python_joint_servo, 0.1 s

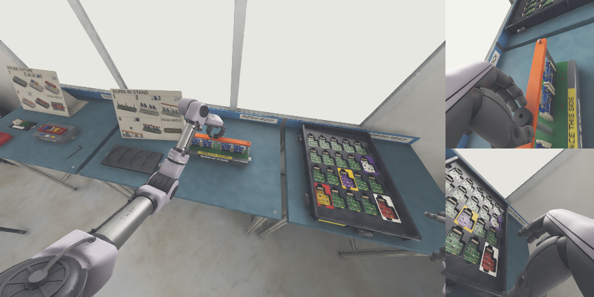R joints 24 34 110 24 -77 0, 593 -448 250, 30 -21 -93, 95 12 28, 96, tips 15 -12 123, 26 105 124, 5 106 125, -16 106 122, -40 102 103. L joints 42 18 80 38 -92 -32, 640 345 164, -1 0 -100, -82 57 1, 29, tips 15 -24 123, 22 -68 125, 5 -69 125, -12 -43 57, -28 -39 52. Torso joints 489. Base. Camera 222 40 744, 51 32 -80, 53 -85 0
right.servo_j([0.413, 0.597, 1.914, 0.425, -1.337, -0.001])
right.gripper.move(0.096)
right.move_thumb(0.015, -0.012, 0.123)
right.move_index(0.026, 0.105, 0.124)
right.move_middle(0.005, 0.106, 0.125)
right.move_ring(-0.016, 0.106, 0.122)
right.move_little(-0.040, 0.102, 0.103)
left.servo_j([0.733, 0.320, 1.396, 0.662, -1.611, -0.553])
left.gripper.move(0.029)
left.move_thumb(0.015, -0.024, 0.123)
left.move_index(0.022, -0.068, 0.125)
left.move_middle(0.005, -0.069, 0.125)
left.move_ring(-0.012, -0.043, 0.057)
left.move_little(-0.028, -0.039, 0.052)
torso.move(0.489)
base.move(0.000, 0.000, 0.000)

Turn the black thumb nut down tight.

right.servo_j([0.414, 0.596, 1.912, 0.423, -1.336, -0.002])
left.servo_j([0.650, 0.214, 1.522, 0.265, -1.536, -0.087])
left.gripper.move(0.030)
left.move_thumb(0.015, -0.024, 0.124)
left.move_index(0.022, -0.069, 0.125)
left.move_ring(-0.012, -0.042, 0.062)
left.move_little(-0.028, -0.038, 0.056)
